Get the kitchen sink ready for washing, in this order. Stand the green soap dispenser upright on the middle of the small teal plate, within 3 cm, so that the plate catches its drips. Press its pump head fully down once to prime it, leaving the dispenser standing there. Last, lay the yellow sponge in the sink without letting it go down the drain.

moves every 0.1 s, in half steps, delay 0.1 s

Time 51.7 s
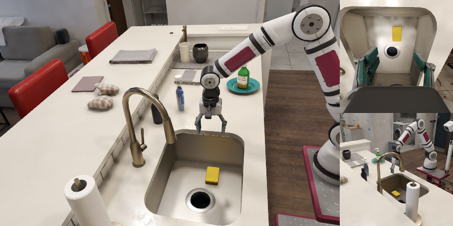C535 R526675464500600500597500476088e599566450

R502496501
hold
hold
hold
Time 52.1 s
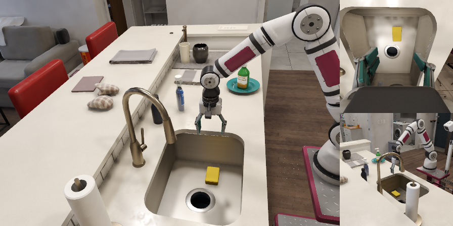C535 R526674464500600500597500476088e599566450

hold
hold
hold
hold
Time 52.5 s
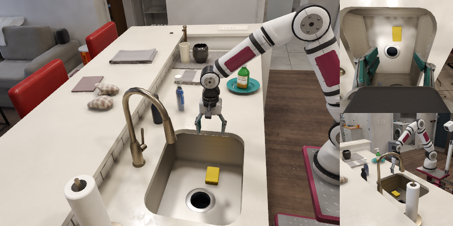C535 R526674464500600500597500476088e599566450

done
